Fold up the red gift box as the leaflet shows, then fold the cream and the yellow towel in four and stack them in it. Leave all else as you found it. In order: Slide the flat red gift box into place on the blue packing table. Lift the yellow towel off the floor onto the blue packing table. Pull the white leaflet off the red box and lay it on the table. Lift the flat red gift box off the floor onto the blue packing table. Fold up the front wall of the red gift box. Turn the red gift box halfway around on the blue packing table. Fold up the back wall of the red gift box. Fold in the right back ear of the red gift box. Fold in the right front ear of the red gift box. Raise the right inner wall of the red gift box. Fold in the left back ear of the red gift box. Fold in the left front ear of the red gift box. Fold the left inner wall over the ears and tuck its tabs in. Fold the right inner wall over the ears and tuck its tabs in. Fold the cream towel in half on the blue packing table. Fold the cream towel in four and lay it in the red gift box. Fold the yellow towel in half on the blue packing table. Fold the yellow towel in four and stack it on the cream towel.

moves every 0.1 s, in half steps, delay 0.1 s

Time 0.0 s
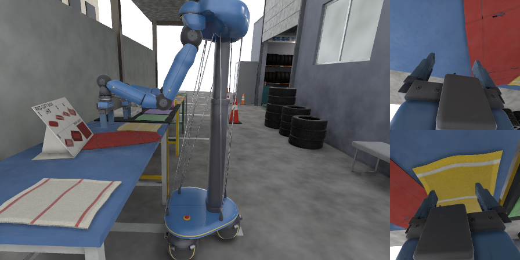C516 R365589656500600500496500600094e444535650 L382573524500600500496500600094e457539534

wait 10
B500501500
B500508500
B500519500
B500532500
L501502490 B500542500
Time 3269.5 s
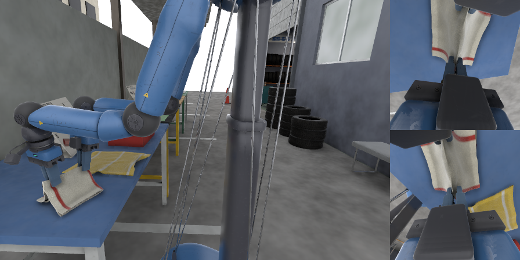C516 R400588424493599487407498537010e472533473 L390588399504599514593502463009e468531383

R496458505502494503500 L500458500502494503500
R495458508502492503500 L499458503502492503500
R493458511502490503500 L500458507500490504500
R491460515502488503500 L502460511500488504500
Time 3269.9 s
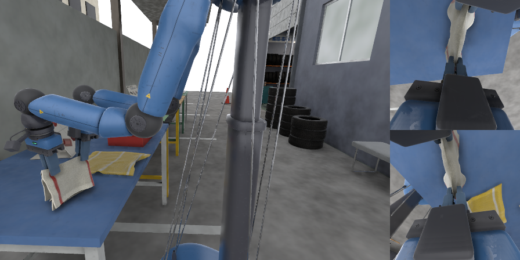C516 R399578426491599488405495531010e472533473 L390579400500599515595505468009e469532383

R490462521500486504500 L501462513500486504500
R489464524500486504500 L502462518500484504500
R489466524503484505500 L501462521500484504500
R489466524503484505500 L501462521500484504500
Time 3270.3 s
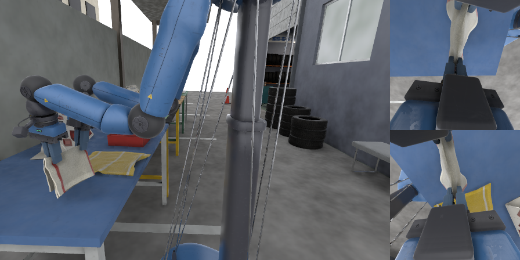C516 R396571430489599487403492522010e471533474 L391572403496599515597508477009e470532384

R487464525500484504500 L501462521500482504500
R488466522500484504500 L502464518500482504500
R490470521502486503500 L501470516500486504500
R492476517502490503500 L501474513500488504500
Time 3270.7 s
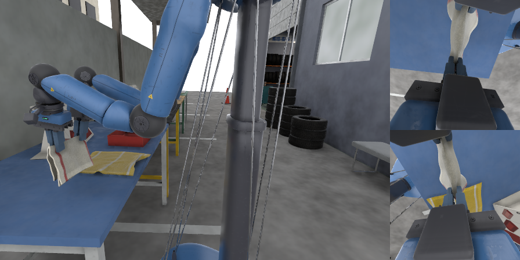C516 R394563435487598487401488510010e469532475 L391563408490598515599512490009e471532385

R494482513502492503500 L501480509499490503500
R496486509501494502500 L502486506501492502500
R497492507501496502500 L499492503
hold
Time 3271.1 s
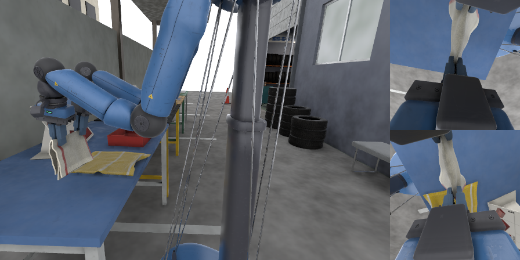C516 R393560437486598486401487505010e468532475 L391560409487598515599513495009e471532386

hold
hold
hold
hold
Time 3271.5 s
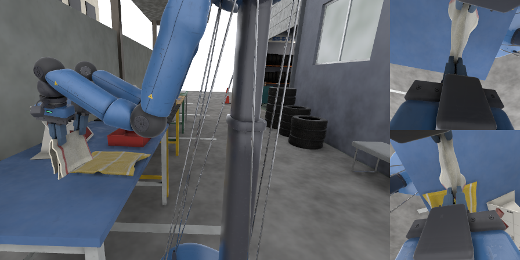C516 R392560437486598486401487505010e468532475 L391560409488598515599513495009e471532386

hold
hold
hold
hold
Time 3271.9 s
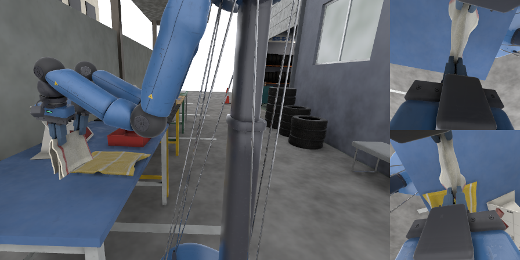C516 R393560437486598486401487505010e468532475 L391560410488598515599513495009e471532386

hold
hold
hold
hold
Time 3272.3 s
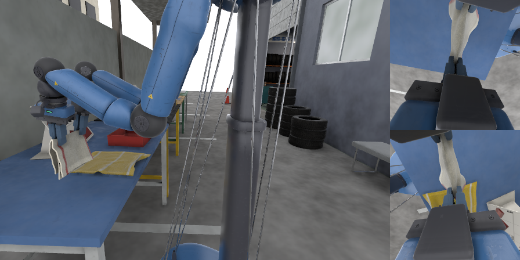C516 R393560437486598486401487505010e468532475 L391560410488598515599513495009e471532386

hold
R500500500
hold
hold
hold
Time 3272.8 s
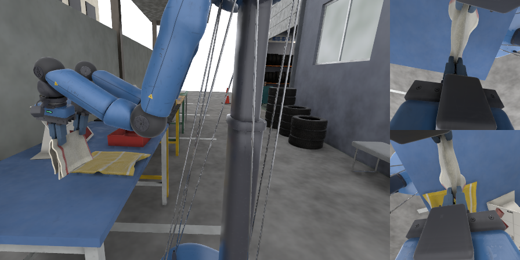C516 R392560437486598486401487505010e468532475 L391560409488598515599513495009e471532386

hold
B500498500
B500493500
B500487500
B500482500
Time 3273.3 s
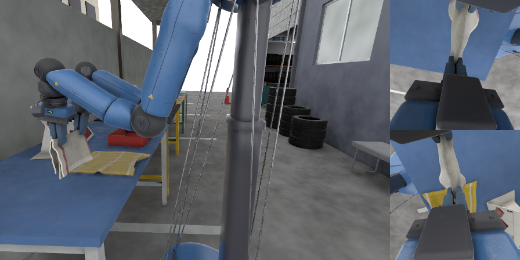C516 R392560439486598487401486505010e468532478 L391560411488598516599513495009e471532389

B500476500
B500471500
L499500503 B500466500
B500461500
